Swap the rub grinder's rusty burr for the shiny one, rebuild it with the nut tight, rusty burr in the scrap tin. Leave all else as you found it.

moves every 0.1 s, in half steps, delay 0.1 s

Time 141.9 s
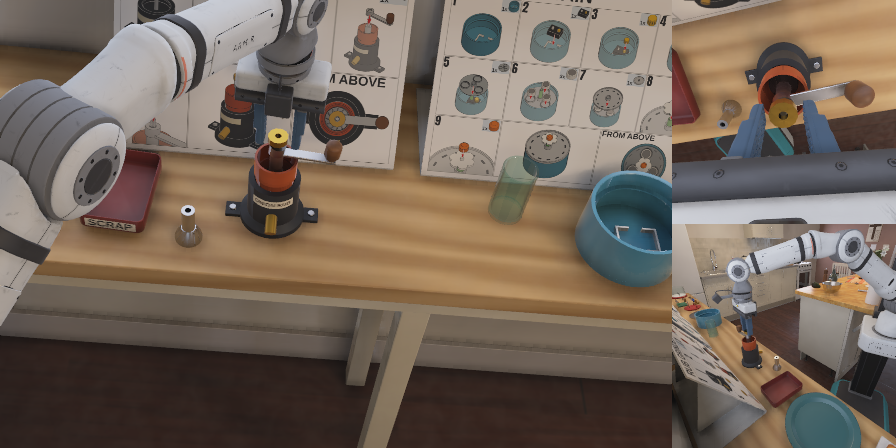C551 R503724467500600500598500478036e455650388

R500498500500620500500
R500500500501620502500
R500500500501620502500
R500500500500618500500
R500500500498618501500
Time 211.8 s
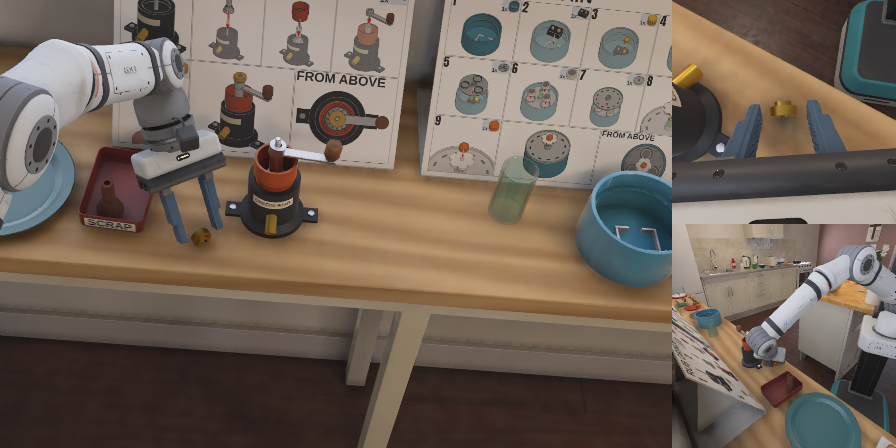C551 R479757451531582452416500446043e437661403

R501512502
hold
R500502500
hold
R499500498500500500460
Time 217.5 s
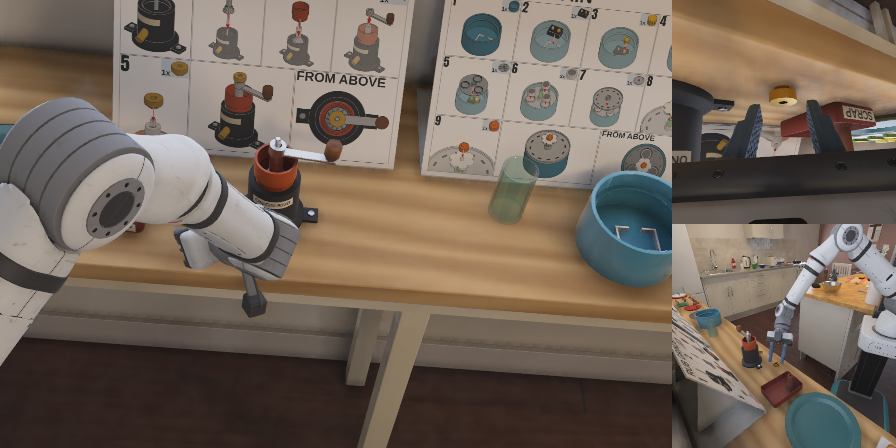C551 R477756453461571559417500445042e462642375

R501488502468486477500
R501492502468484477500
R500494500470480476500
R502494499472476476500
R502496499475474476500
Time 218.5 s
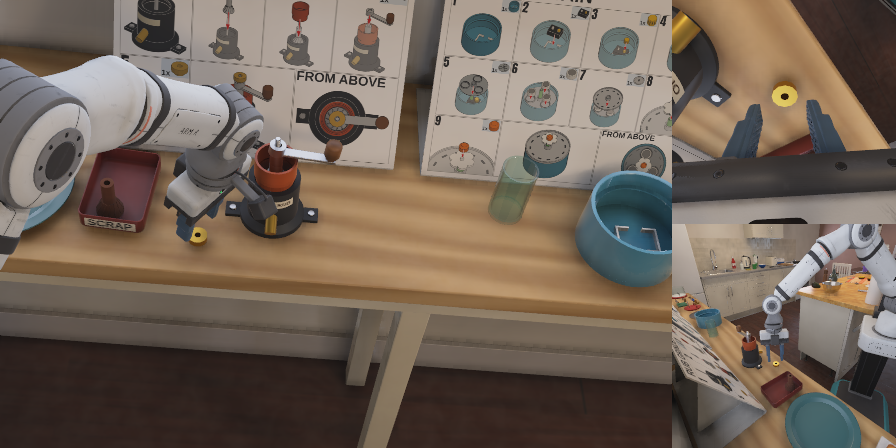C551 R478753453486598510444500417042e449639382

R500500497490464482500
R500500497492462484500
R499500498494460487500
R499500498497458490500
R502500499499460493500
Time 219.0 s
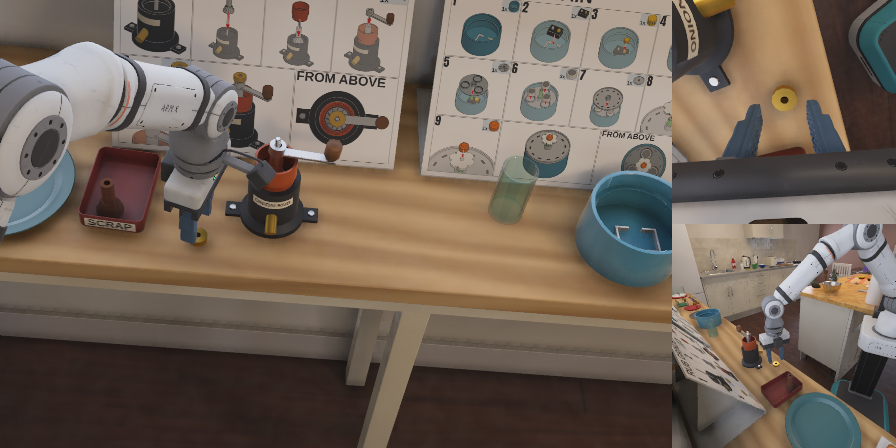C551 R478754453498600500474500403042e445640385

R502500499499460496500
R500500497499460498500
R499500498500470500500
R500500500500484500500
R500500500
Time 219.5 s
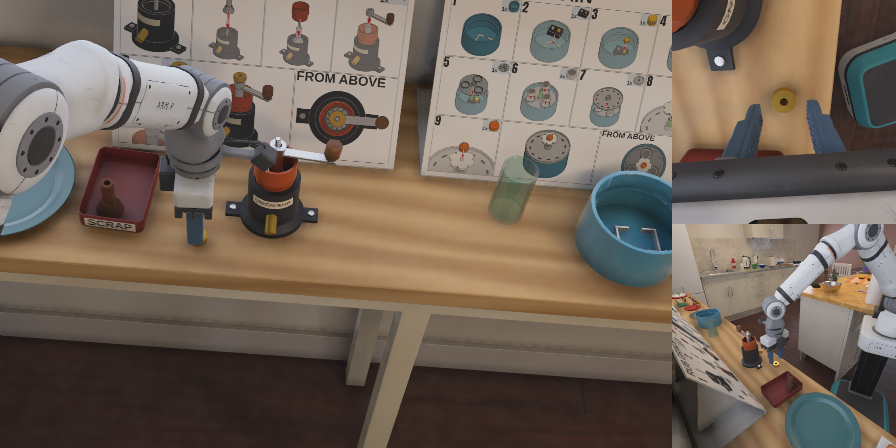C551 R478754452500600500504500400042e444640385

R500500500500500500500
hold
hold
hold
R500516500
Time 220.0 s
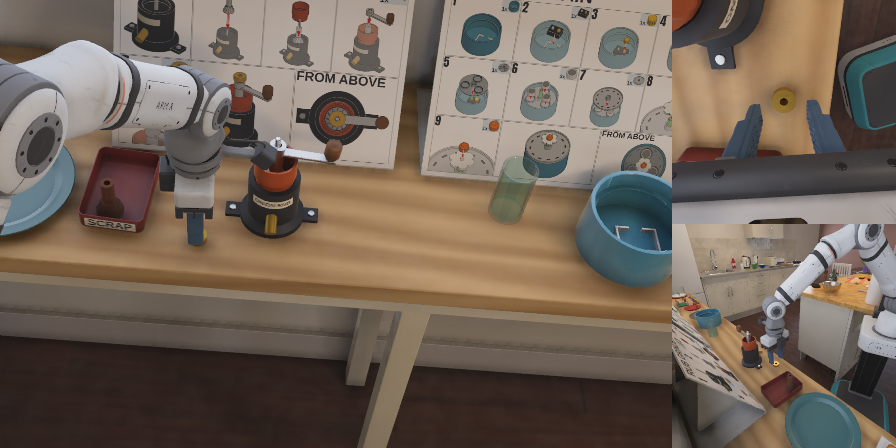C551 R478754452500600500505500400042e444640385

R502530499500502500500
R502538499
R502530499
R499518498
hold
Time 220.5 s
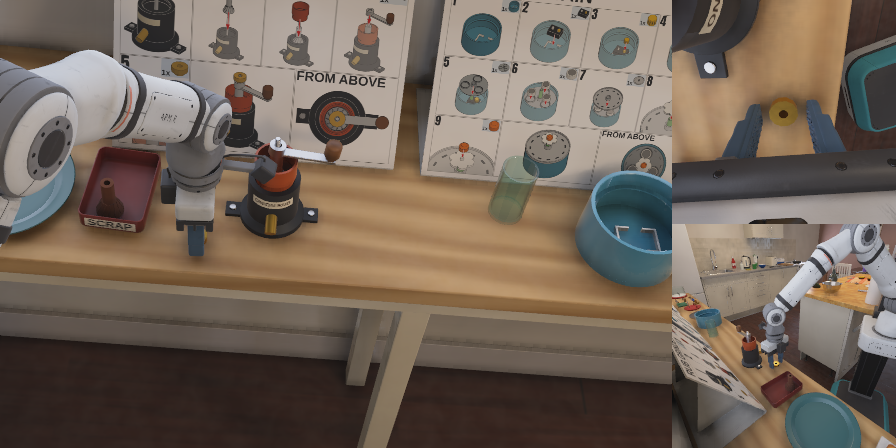C551 R478760452500600500504500400042e445643387

hold
R500498500500500500460
R500498500500500500460
R500500500500500500460
R500500500500500500460
hold
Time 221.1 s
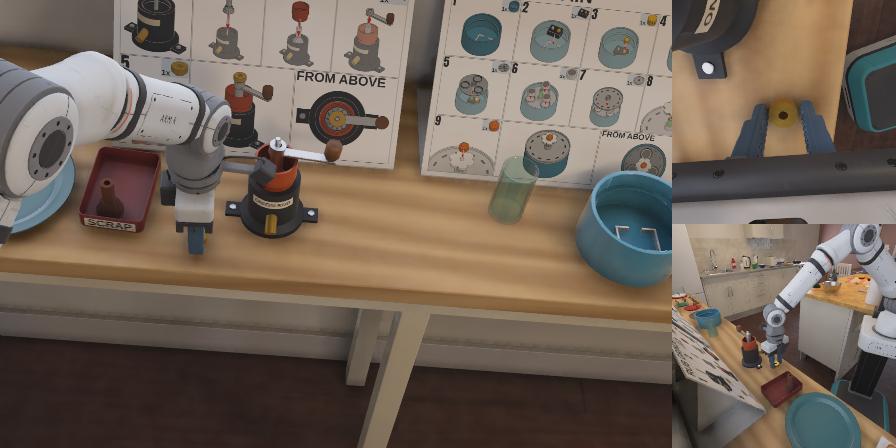C551 R478761452500600500504500400027e446643388

hold
R500496500
R500484500500496500500
R503468500500492500500
R509450505500482500500
R518438509500470500500
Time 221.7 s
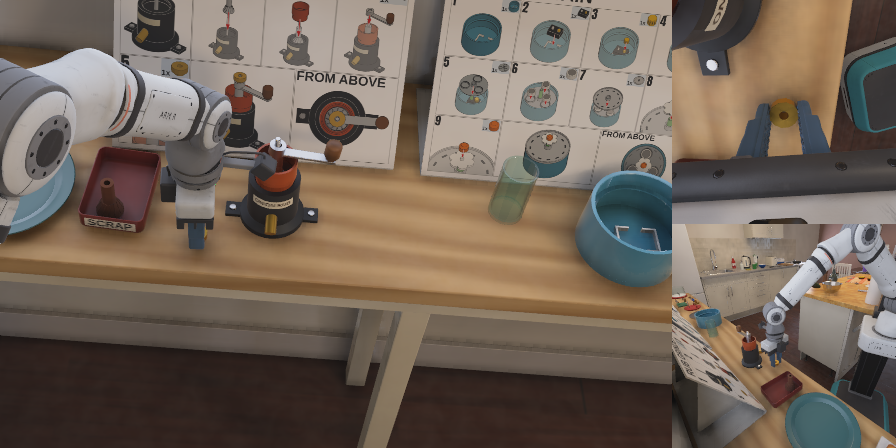C551 R478758452500600500507500400025e445642387

R524428514500462500500
R527422514500460500500
R528420515500460500500
R530420517500458500500
R530420517500458500500
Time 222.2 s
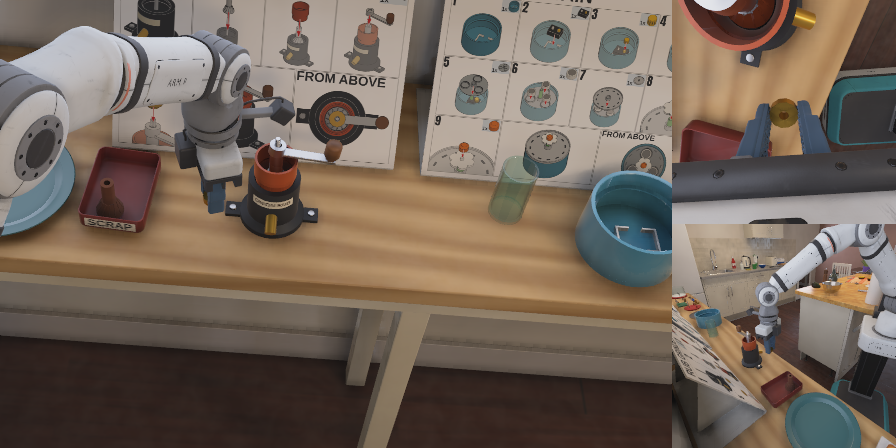C551 R484740455500600500536500407025e445637383

R531424519500458500500
R535430520500460500500
R544440526500460500500
R555454532500460500500
R561466533500462500500
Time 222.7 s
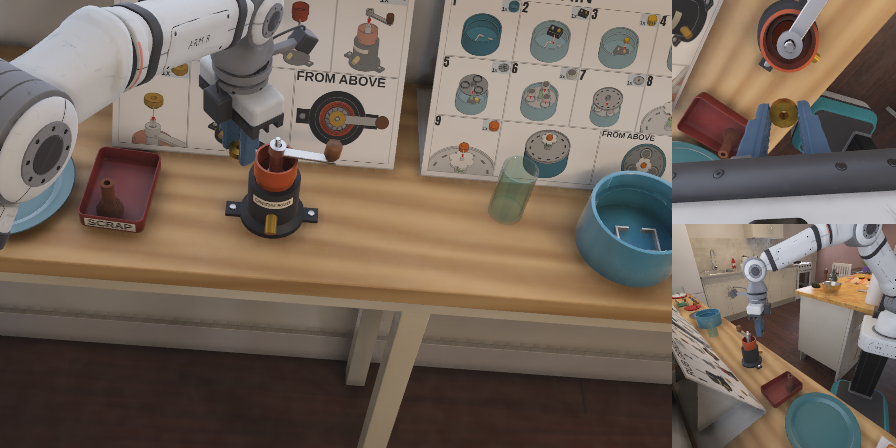C551 R492722460500600500567500426025e448638382

R549482527500468500500
R534494519500476500500
R516508510500484500500
R509518505500488500500
hold
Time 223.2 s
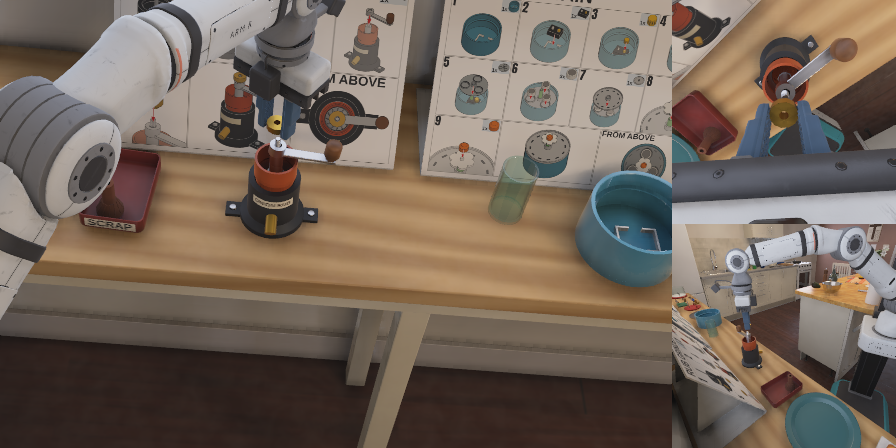C551 R503718466500600499584500445025e454649388

hold
R500500500502500499500
hold
hold
hold
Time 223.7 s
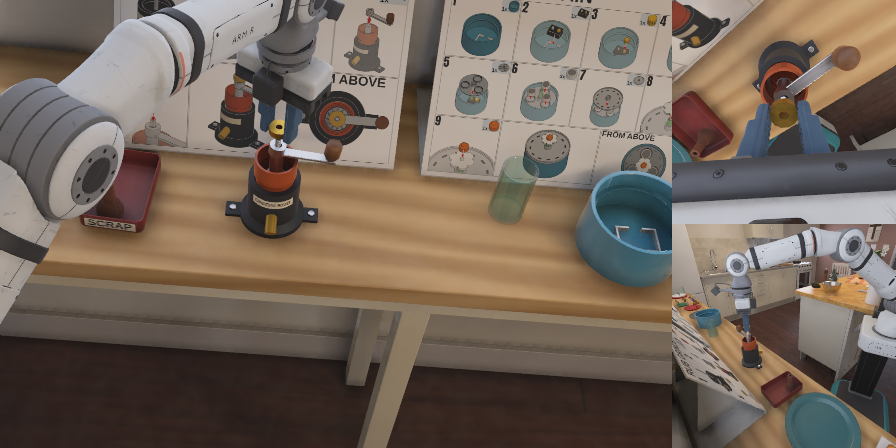C551 R503720466500600500585500447025e454649388

R499504498
R499510498
R499514498
R500514500
R500514500
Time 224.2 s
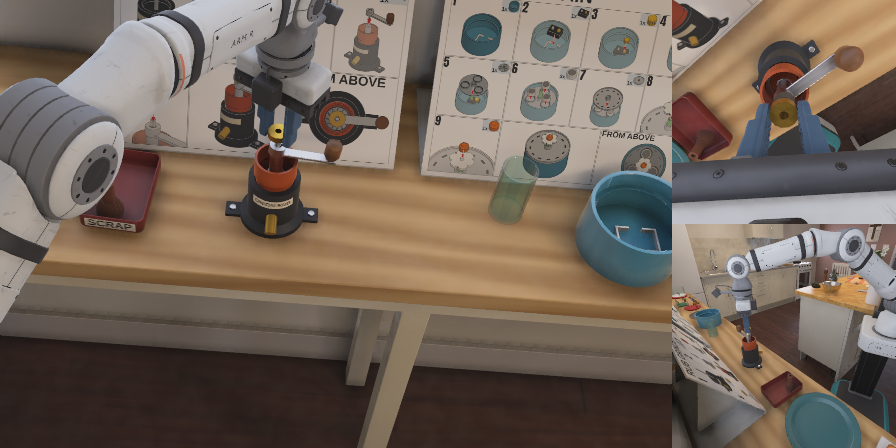C551 R503722466500600500585500447025e454649388

R500512500500508500500
R500508500500546500500
R500502500500588500500
R499502498498614501500
R499502498498618501500
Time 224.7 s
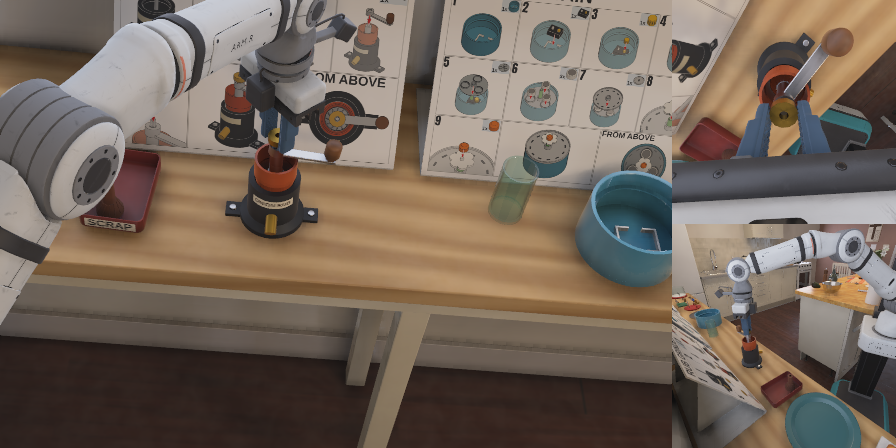C551 R503724467501600500558500419025e454650388

R499502498500618500500
R499502498500620500500
R499502498500620503500
R500502497501620502500
R500502497500620500500
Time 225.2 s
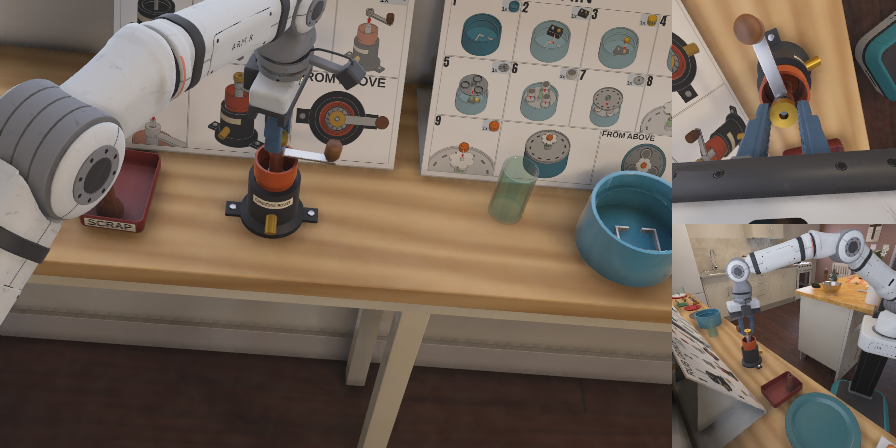C551 R503724467500600500461500408025e454650388

R500502497498620501500
R500502497498620501500
R500502497498620501500
R500502497498620501500
R500502497498612501500
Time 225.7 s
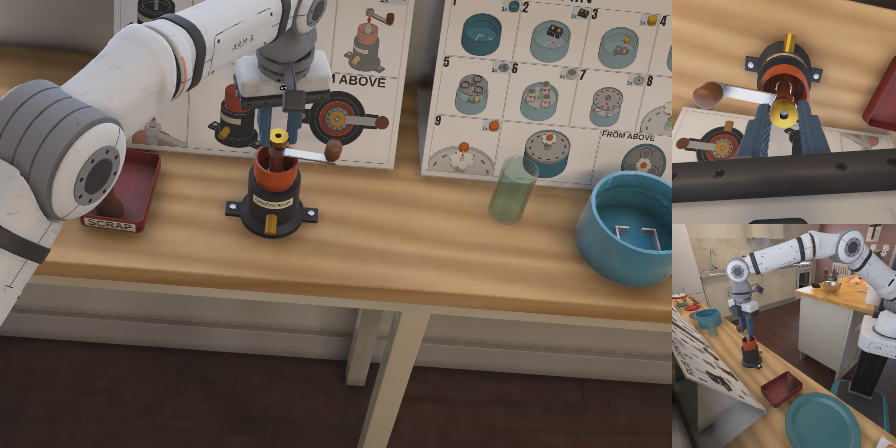C551 R503724467501600500401501487025e455650389

R499502496498574501500
hold
hold
hold
R500498500500500500500
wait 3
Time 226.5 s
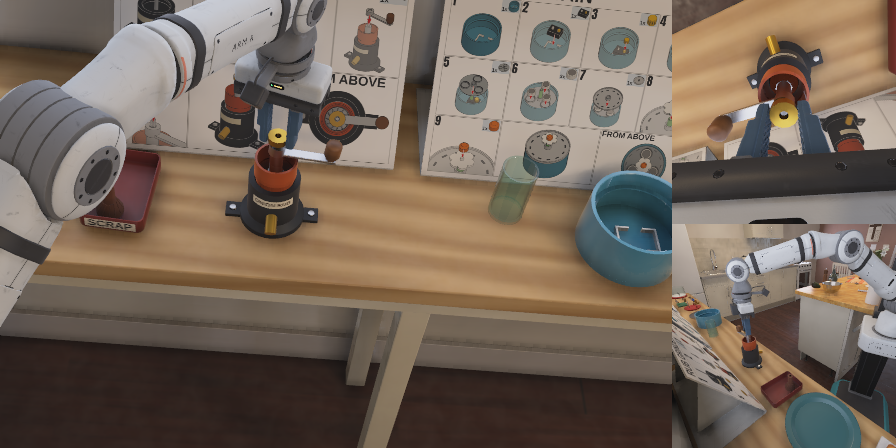C551 R503724467501600500404501529025e455651389

R499498498500500500510
hold
hold
R500500500
R500502500500482500500
R500502497500440500500
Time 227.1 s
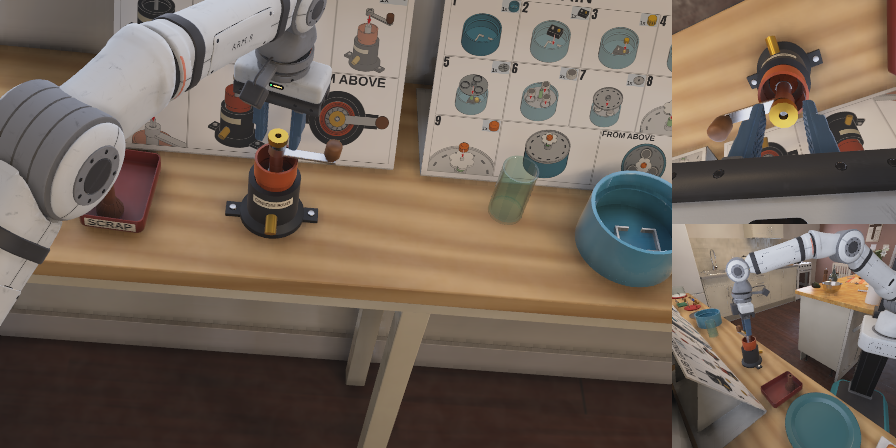C551 R503724467501600500404501529035e455650389

R500500497500402500500
R500500497500384500500
R500502500500380500500
R500500500500380500500
R500500500500380500500
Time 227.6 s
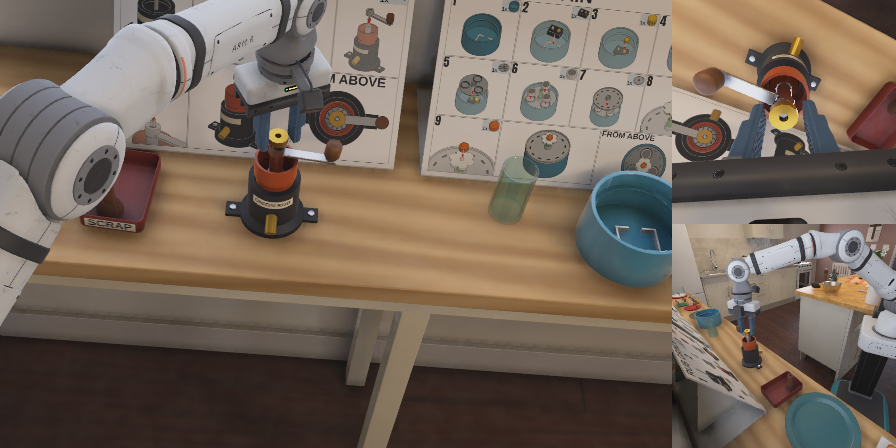C551 R503724467501600500416501446035e455650388

R500500500500382500500
R500500500500382500500
R500498500500380500500
R500498500500380500500
R500500500500380500500
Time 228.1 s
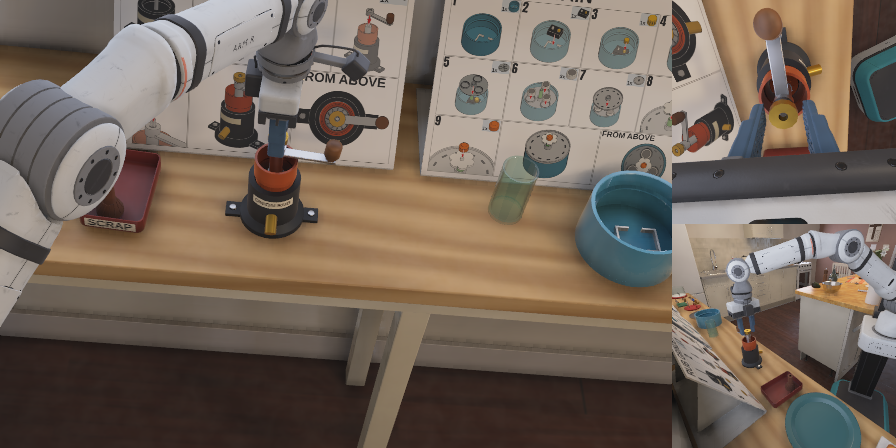C551 R503724467500600500503500400035e455650388

R500500500500380500500
R500500500500380500500
R500498500500382500500
R499498498502382499500
R499498498502380499500
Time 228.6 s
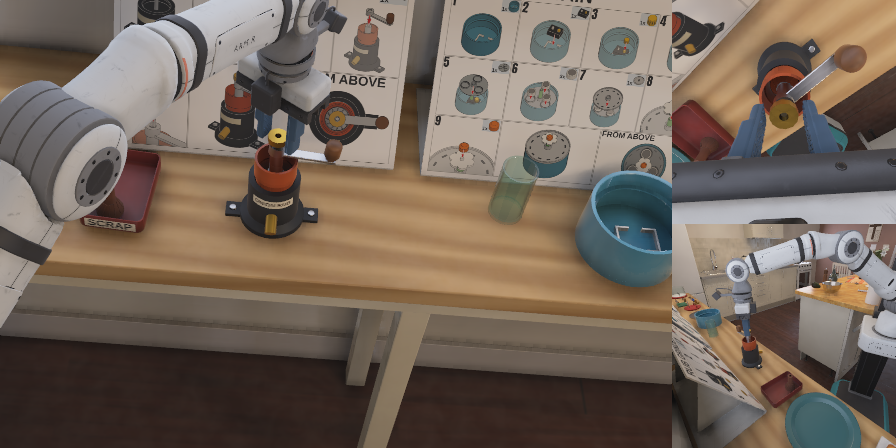C551 R503724467500600500587500450035e455651389

R499498498500380500500
R500500500499380498500
R501502502500380500500
R500500500502380499500
R502498499500382500500
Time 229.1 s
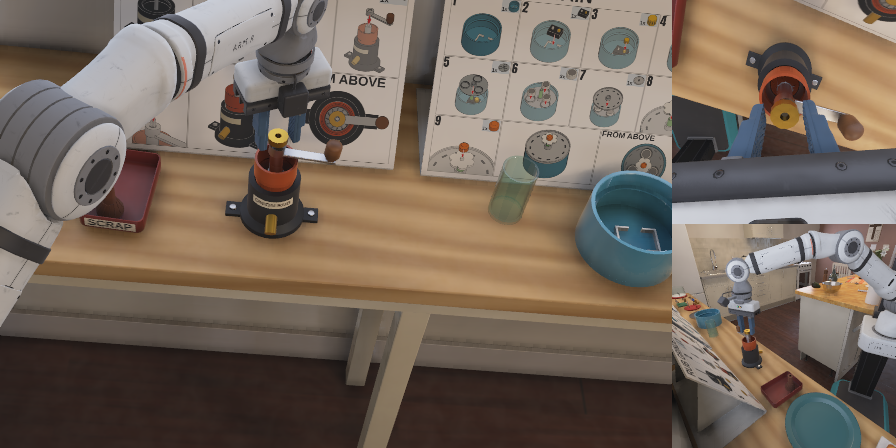C551 R503724467500600500582500558035e455650389

R500498500500382500500
R500500500500380500500
R500500500502380499500
R499498498502380499500
R500498500502382499500
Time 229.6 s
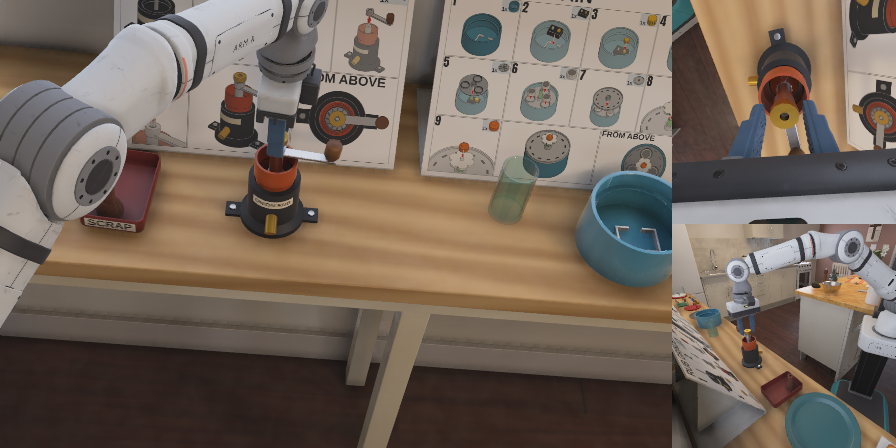C551 R503724467500600500503500600035e455650389

R500500500500380500500
R500500500500398500500
R500500500500440500500
hold
hold
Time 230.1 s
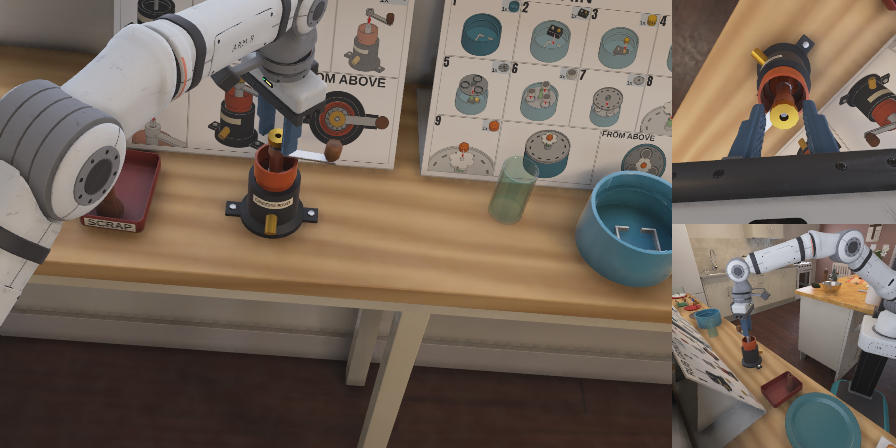C551 R503724467500600500432500573035e455650388

R500500500500500500465
hold
hold
hold
hold
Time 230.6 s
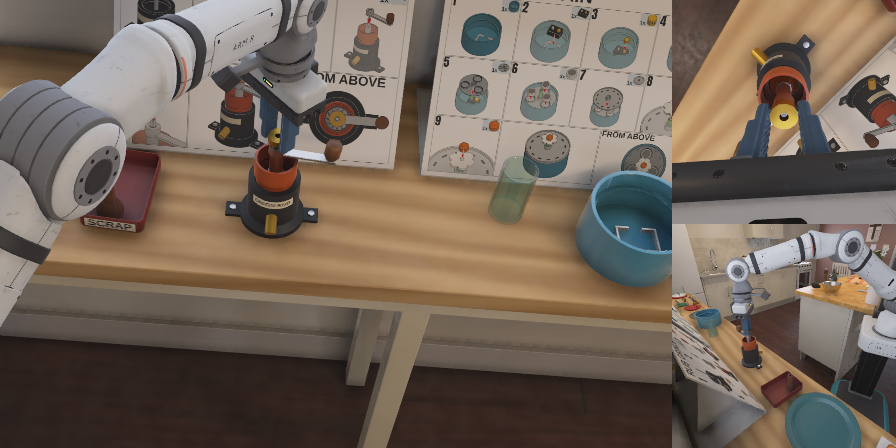C551 R503724467500600500432500573025e455650389

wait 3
R500500500500546500500
R500500500500592500500
R500500500500618500500
R500500500500618500500
R502500499500618500500
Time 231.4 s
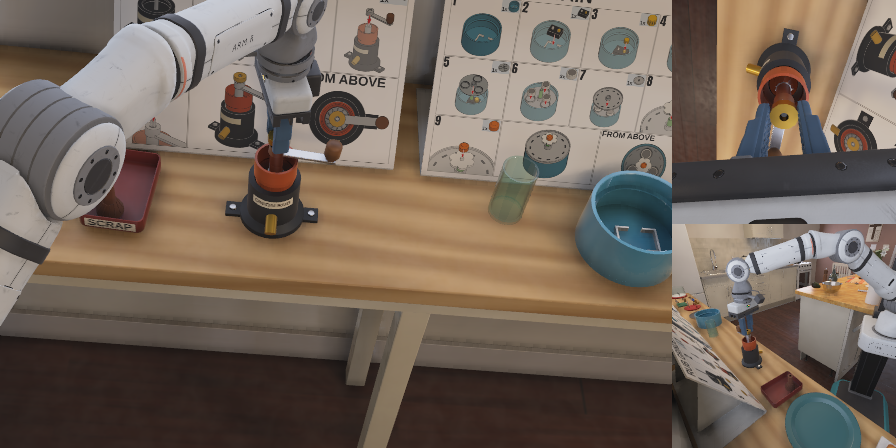C551 R503724467500600500485500599025e455650388

R502500499500620500500
R502500499498620501500
R500500497498620501500
R500500497500620500500
R500500497500620500500
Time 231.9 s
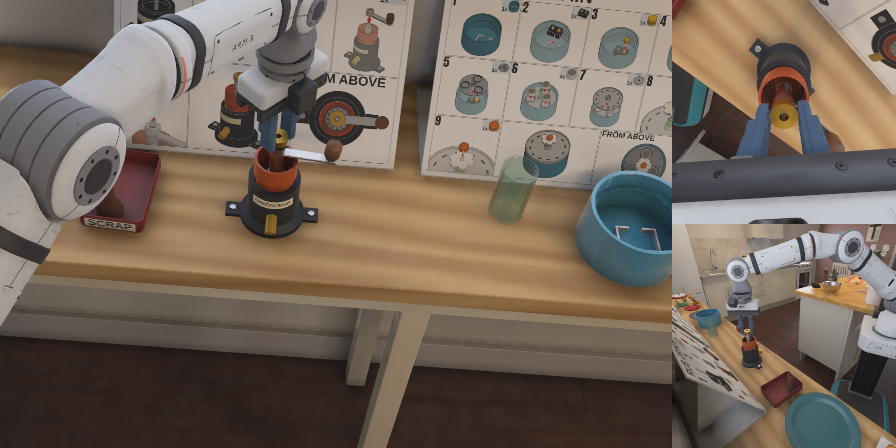C551 R503724467500600500577500564025e455650389

R500500497498620501500
R500500497498620501500
R500500497500620500500
R500500497501618502500
R499500498501618502500
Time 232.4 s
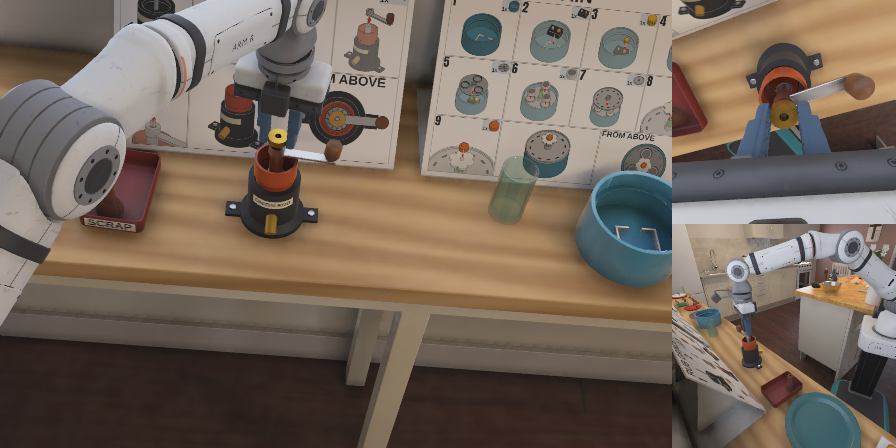C551 R503724467501600500594499467025e455650389

R499500498500620503500
R499500498500620503500
R499500498500620503500
R499500498500620500500
R499500498500620500500
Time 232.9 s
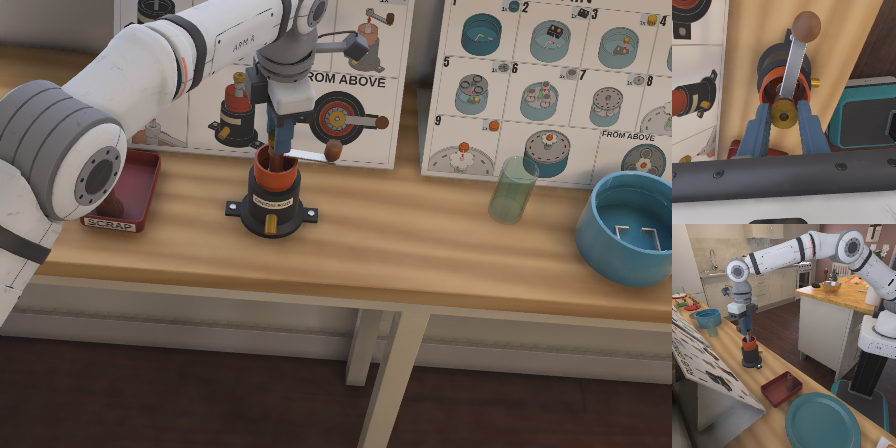C551 R504724467500600500521500402025e455650389

R499500498501618502500
R499500498501618502500
R499500498501620502500
R499500498500620500500
R499500498500620500500
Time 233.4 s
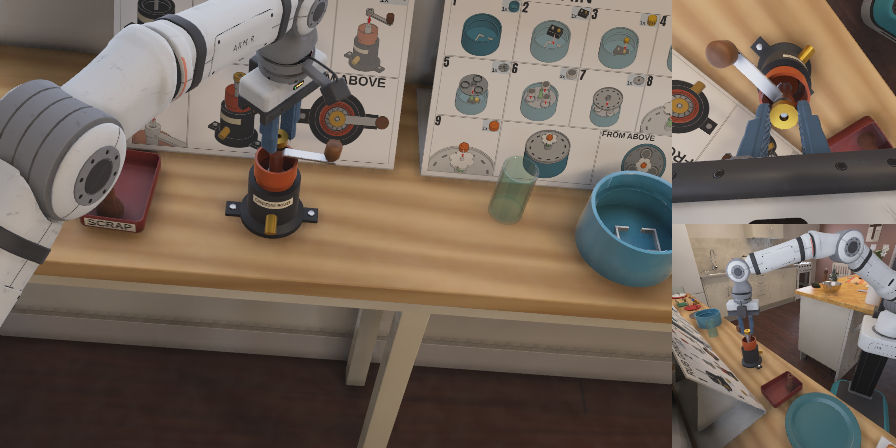C551 R503724467500600500427500432025e455650388

R499500498500620500500
R499500498501620502500
R500500500501612502510
R500500500498574501500
hold
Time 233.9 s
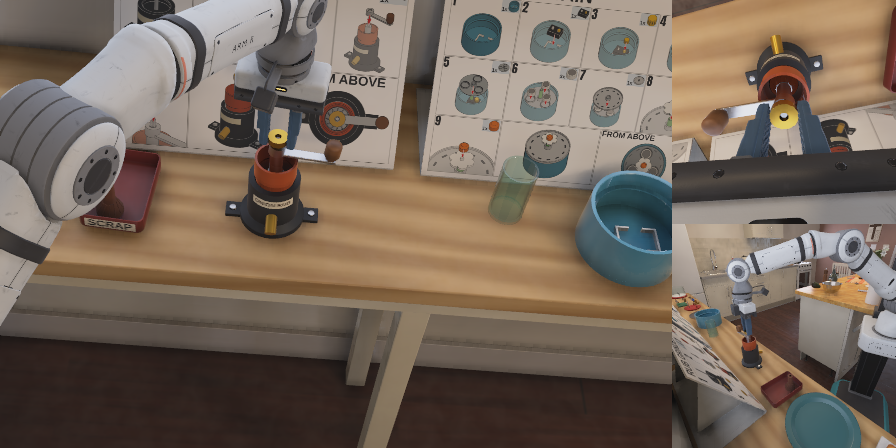C551 R503724467501600500403500523025e455650388

hold
hold
hold
hold
R500500500502456499500
R499498498502410499500
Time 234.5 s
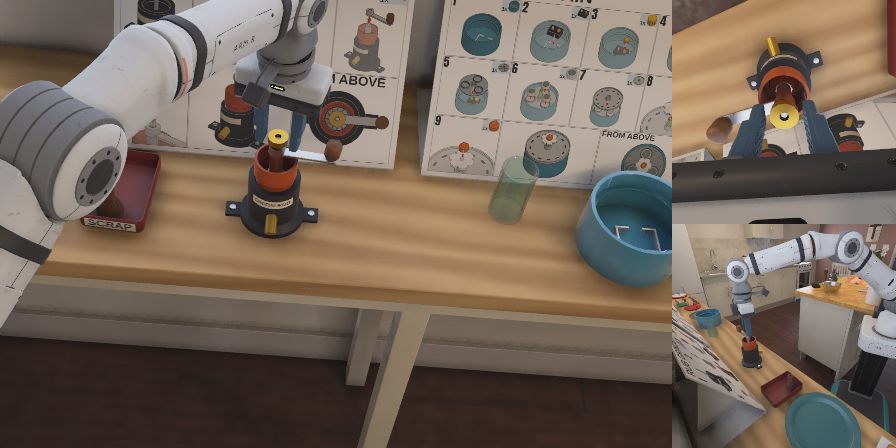C551 R503724467500600499404500528035e455651389

R499498498500382500500
R500500500500380500500
R501502502500380500500
R500500500500380500500
R500498500500380500500
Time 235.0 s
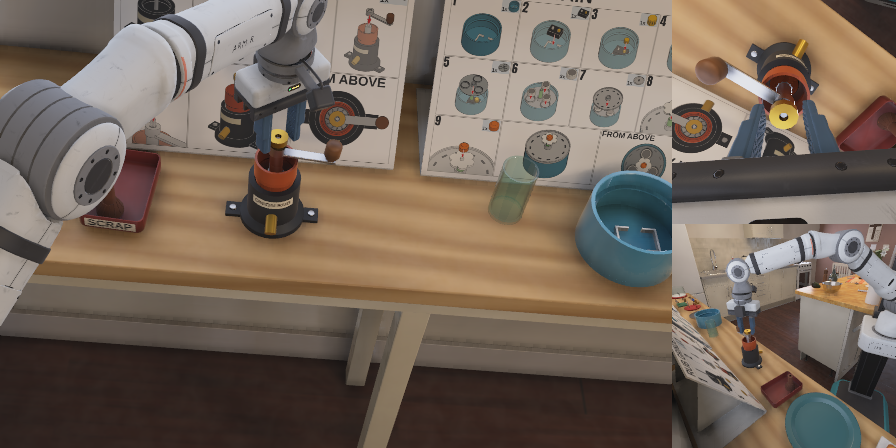C551 R503724467501600500424500434035e455650388

R500500500500382500500
R500500500500382500500
R499500498500380500500
R500498500500380500500
R500498500500380500500
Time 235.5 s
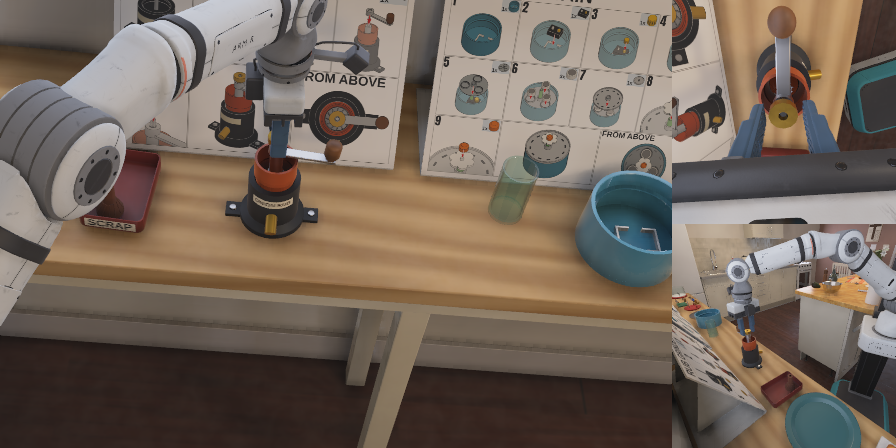C551 R503724467500600500517500401035e455650388

R500500500500380500500
R500500500500380500500
R500500500500382500500
R500500500500382500500
R500500500500380500500
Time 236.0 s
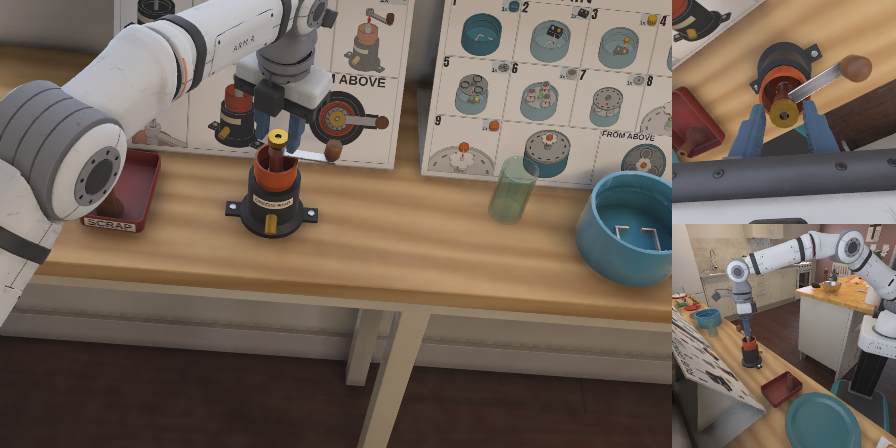C551 R503724467500600500593500464035e455651389

R500498500502380499500
R500498500502380499500
R499498498500382500500
R500500500500380500500
R500502500500380500500
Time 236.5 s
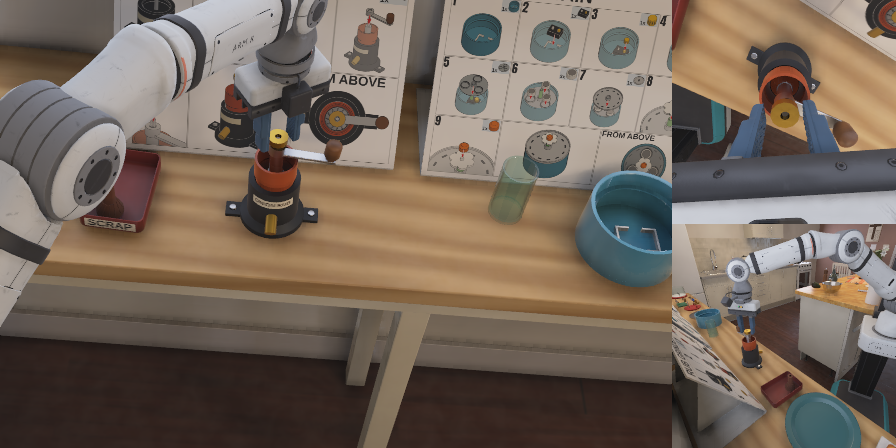C551 R503724467500600500579500561035e455650388

R502500499502380499500
R500500497502382499500
R500498500500382500500
R500500500500380500500
R500500500500380500500
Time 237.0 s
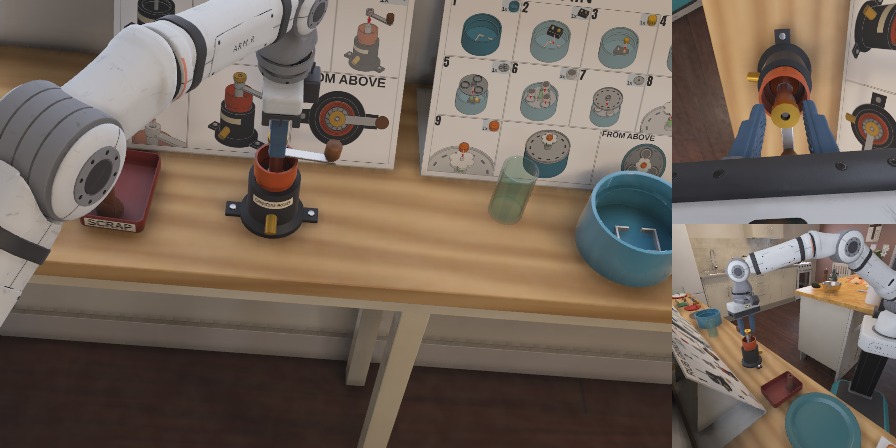C551 R503724467500600500489500599035e455650388

R500500500502388499500
R500498500502426499500
hold
hold
R500500500500500500465
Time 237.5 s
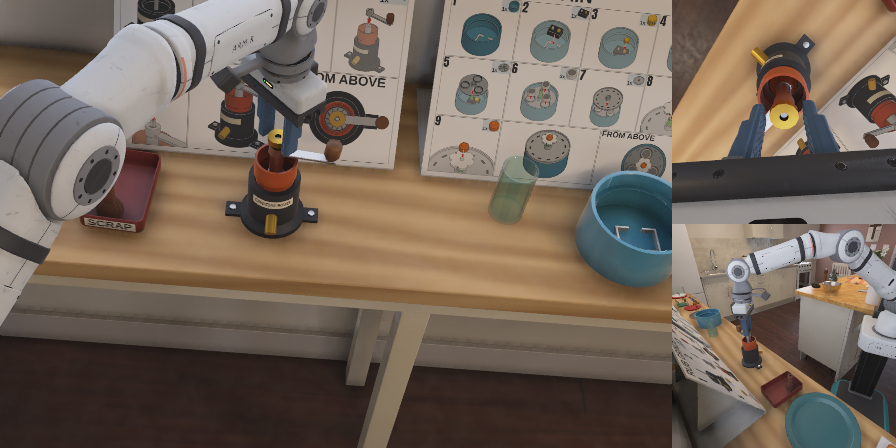C551 R503724467500600500432500573035e455650388

hold
hold
hold
hold
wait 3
R500500500500546500500
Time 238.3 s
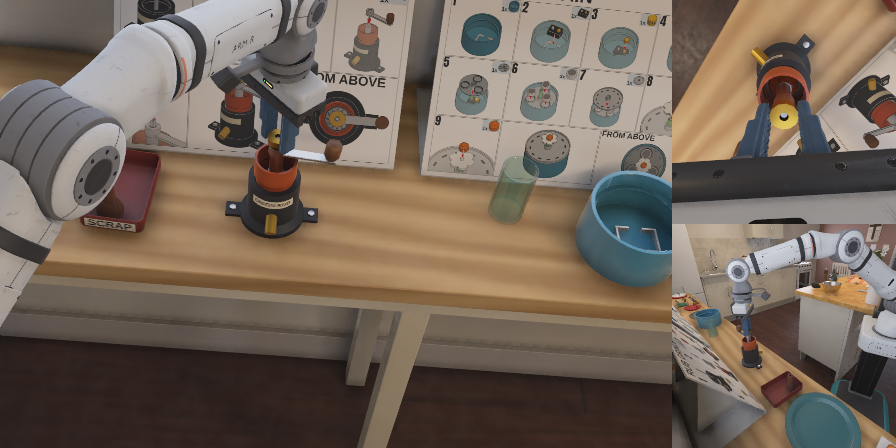C551 R503724467500600500432500573025e455650388

R500500500500592500500
R500500500500618500500
R500500500498618501500
R500500500498620501500
R502500499500620500500
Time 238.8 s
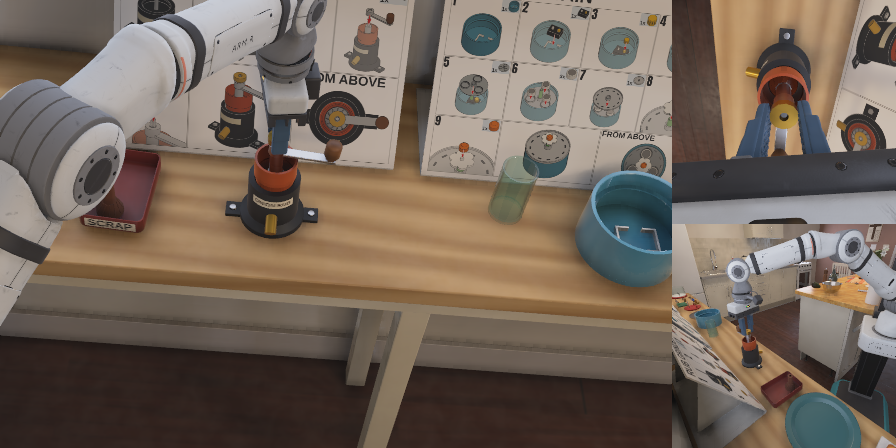C551 R503724467500600500495500600025e455650389

R500500497500620500500
R500500497498620501500
R500500497498620501500
R500500497500620500500
R500500497498620501500
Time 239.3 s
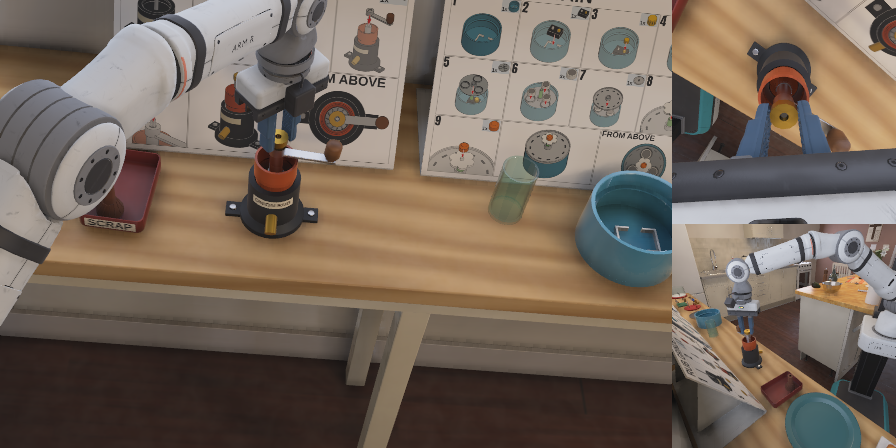C551 R503724467501600500583500556025e455650389

R500500497500618503500
R500500497498618501500
R499500498498620501500
R499500498500620500500
R499500498501620502500
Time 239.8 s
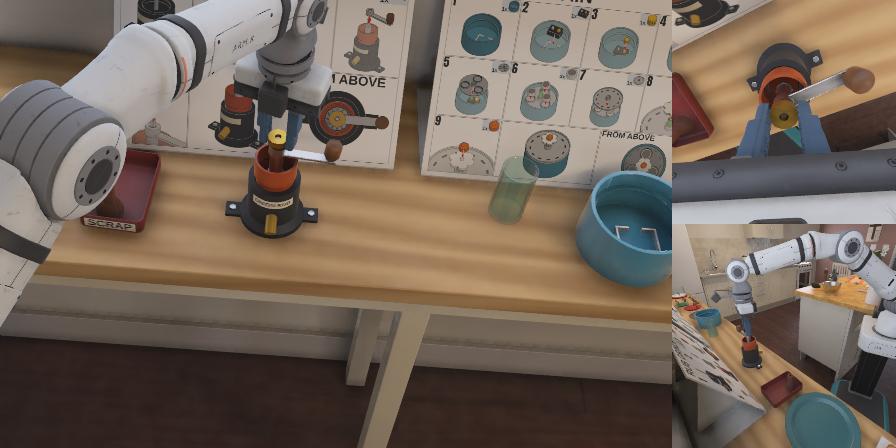C551 R503724467501600500591499458025e455651389

R499500498501620502500
R499500498500620503500
R499500498500620503500
R499500498501620502500
R499500498500620500500
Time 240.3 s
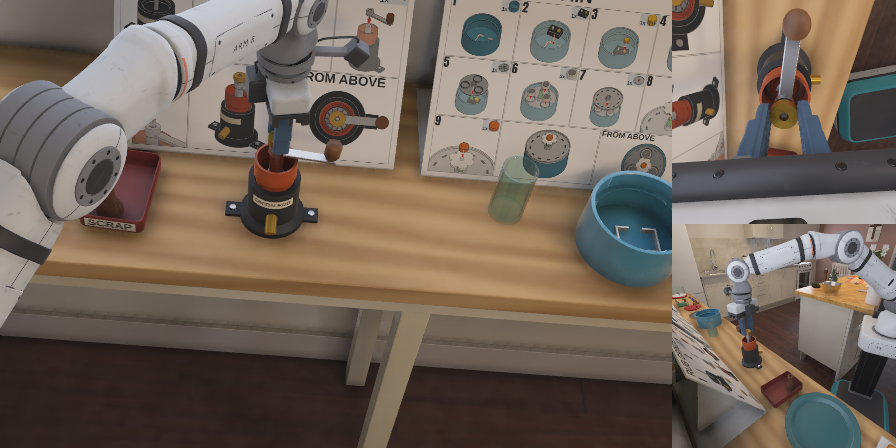C551 R503724467500600500511500401025e455651389

R499500498500618500500
R499500498500618500500
R499500498500620500500
R499500498500620500500
R499500498500620500500
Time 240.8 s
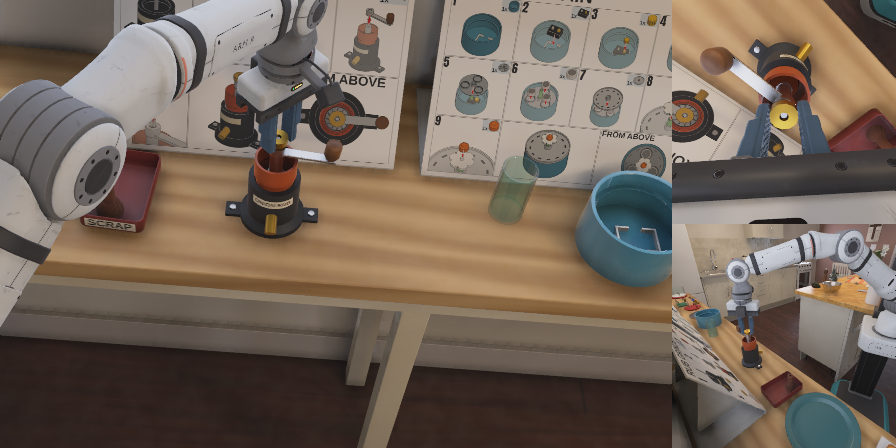C551 R503724467501600500420500439025e455650388

R499500498500620500500
R499500498501612502510
R500500500501574502500
hold
R500500500498506501500
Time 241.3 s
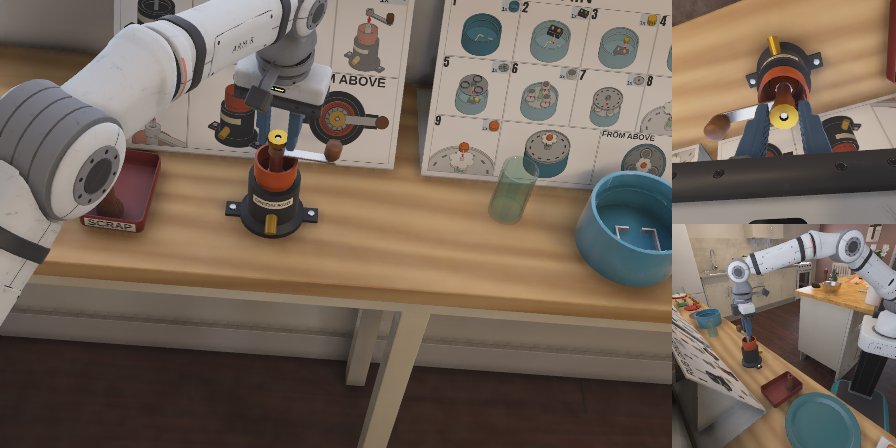C551 R503724467500600500404500527031e455650388

hold
hold
hold
R500498500502454499500
R500500500502408499500
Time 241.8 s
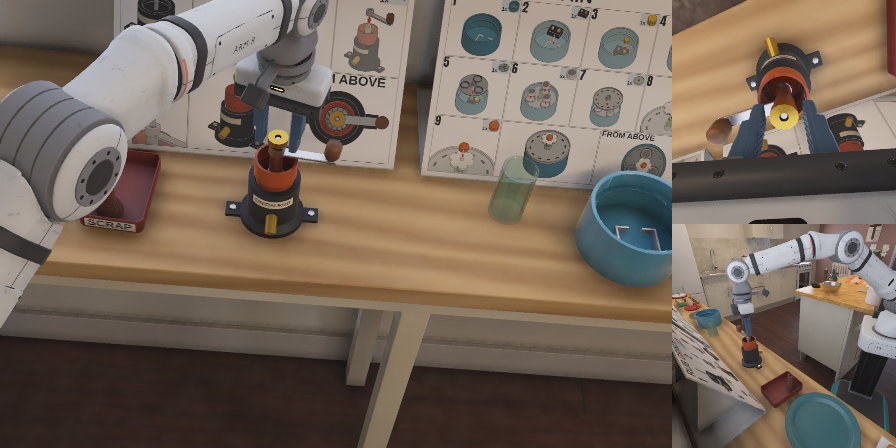C551 R503725467500600500404500530035e455651389

R500500500500382500500
R500500500500380500500
R500500500500380500500
R499498498502380499500
R500498500500382500500
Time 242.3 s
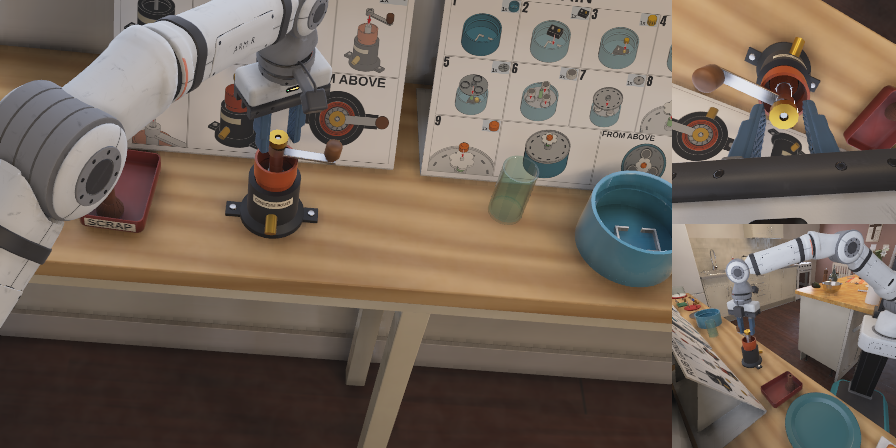C551 R503725467500600500418500443035e455650389

R500500500500382500500
R500502500500380500500
R500500500500380500500
R500498500500380500500
R500500500500380500500
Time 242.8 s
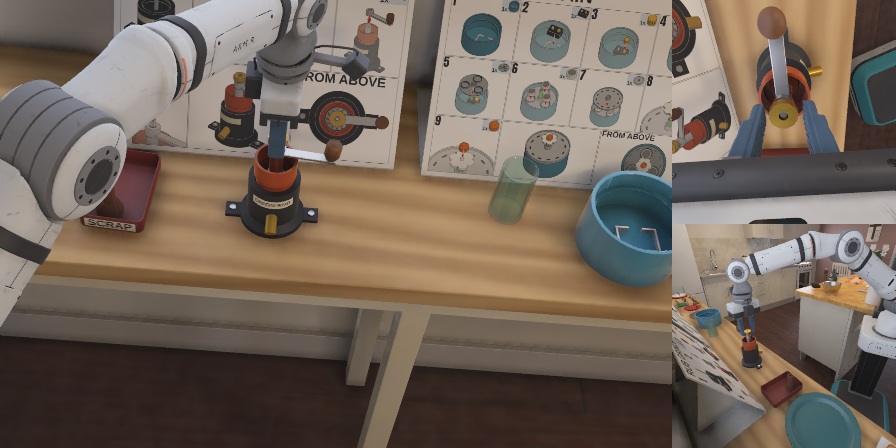C551 R503725467500600500507500400035e455650389

R500500500502380499500
R500498497502382499500
R500498500500382500500
R500500500500380500500
R500502500500380500500
